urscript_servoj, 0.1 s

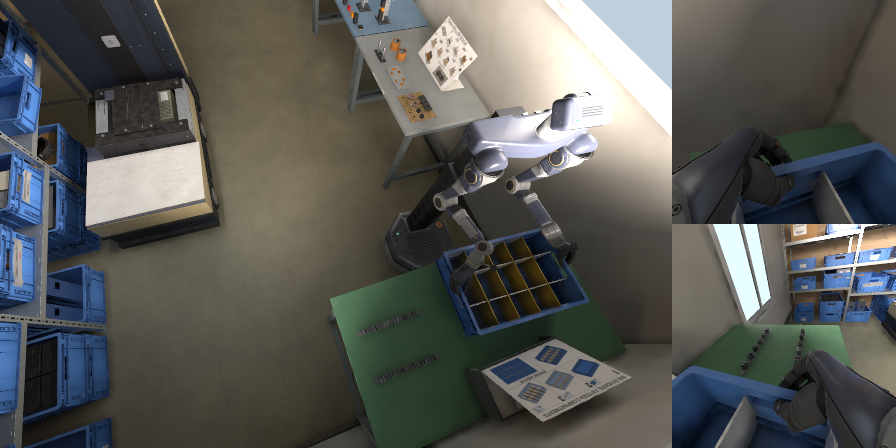R joints -8 -2 1 102 -45 -68 117, 496 -289 1003, 68 0 -73, 0 -100 0, 9, tips 13 35 123, 17 59 125, 3 59 126, -12 53 122, -28 55 109. L joints 3 -2 -9 102 -45 -69 117, 495 295 1004, 68 0 -73, 0 -100 1, 9, tips 15 -35 124, 22 -59 125, 4 -59 126, -12 -53 122, -28 -54 109. Torso joints 755. Base. Camera 543 -1021 2326, -36 17 -92, 26 96 8
servoj([-0.1356, -0.0362, 0.0163, 1.7734, -0.7887, -1.1951, 2.0455]) # right
rq_move(232) # right
set_thumb([0.013, 0.035, 0.123]) # right
set_index([0.017, 0.059, 0.125]) # right
set_middle([0.003, 0.059, 0.126]) # right
set_ring([-0.012, 0.053, 0.122]) # right
set_little([-0.028, 0.055, 0.109]) # right
servoj([0.0504, -0.0379, -0.1635, 1.7810, -0.7931, -1.1961, 2.0385]) # left
rq_move(231) # left
set_thumb([0.015, -0.035, 0.124]) # left
set_index([0.022, -0.059, 0.125]) # left
set_middle([0.004, -0.059, 0.126]) # left
set_ring([-0.012, -0.053, 0.122]) # left
set_little([-0.028, -0.054, 0.109]) # left
set_torso([0.755])
set_base([0.000, 0.000, 0.0000])

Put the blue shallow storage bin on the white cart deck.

servoj([-0.1351, -0.0433, 0.0167, 1.7880, -0.7848, -1.1976, 2.0394]) # right
rq_move(255) # right
set_thumb([0.019, 0.064, 0.110]) # right
set_index([0.019, 0.040, 0.117]) # right
set_middle([0.005, 0.048, 0.121]) # right
set_ring([-0.012, 0.052, 0.122]) # right
servoj([0.0499, -0.0449, -0.1639, 1.7938, -0.7946, -1.1985, 2.0351]) # left
rq_move(255) # left
set_thumb([0.019, -0.065, 0.110]) # left
set_index([0.020, -0.043, 0.119]) # left
set_middle([0.005, -0.046, 0.120]) # left
set_ring([-0.012, -0.054, 0.122]) # left
set_little([-0.028, -0.054, 0.108]) # left
set_base([0.004, -0.040, -0.0562])
